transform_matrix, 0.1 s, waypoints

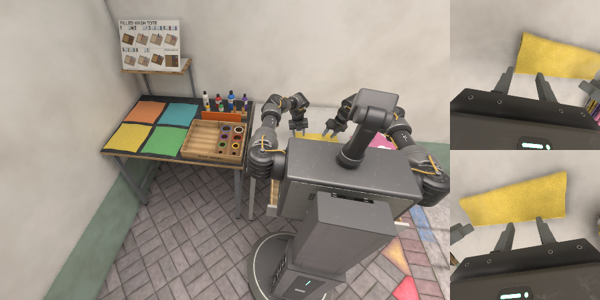R 675 -115 847, 3 23 -97, 12 -97 -23, 45. L 660 63 839, 5 -22 -97, 11 -97 22, 47. Base. Camera -435 239 1855, 64 20 -74, 23 -97 -6
right matrix: 0.993 0.118 0.029 0.675 0.108 -0.967 0.230 -0.115 0.055 -0.225 -0.973 0.847; gripper: 0.045
left matrix: 0.993 0.107 0.050 0.660 0.115 -0.969 -0.218 0.063 0.025 0.223 -0.975 0.839; gripper: 0.047
base: 0.000 0.000 0.000

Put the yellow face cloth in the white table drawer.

right matrix: 0.994 0.108 0.016 0.685 0.102 -0.973 0.209 -0.113 0.038 -0.206 -0.978 0.847
left matrix: 0.994 0.102 0.036 0.671 0.107 -0.974 -0.197 0.063 0.014 0.200 -0.980 0.839
base: 0.000 0.000 -0.001
